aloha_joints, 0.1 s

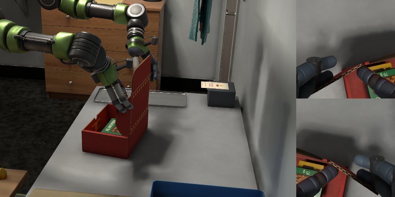R joints 15 2 88 51 -86 55, 562 -225 977, 48 12 -87, 15 -99 -5, 22, tips 0 -18 143, 12 20 145, -12 22 146. L joints -10 12 76 50 -77 58, 599 22 977, 43 -25 -87, -41 -91 5, 28, tips 0 24 144, 12 -20 145, -12 -24 146. Torso joints 833. Camera 769 -1384 1486, -11 92 -38, 99 14 3
[-0.173, 0.213, 1.324, 0.879, -1.352, 1.018, 0.23, 0.000, 0.024, 0.144, 0.012, -0.020, 0.145, -0.012, -0.024, 0.146, 0.256, 0.041, 1.541, 0.884, -1.496, 0.953, 0.17, 0.000, -0.018, 0.143, 0.012, 0.020, 0.145, -0.012, 0.022, 0.146, 0.833]

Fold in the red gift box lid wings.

[-0.172, 0.166, 1.354, 0.952, -1.222, 1.143, 0.00, 0.000, 0.001, 0.135, 0.012, -0.004, 0.139, -0.012, -0.004, 0.139, 0.262, -0.006, 1.565, 0.957, -1.372, 1.076, 0.08, 0.000, -0.018, 0.143, 0.012, 0.019, 0.145, -0.012, 0.019, 0.145, 0.833]
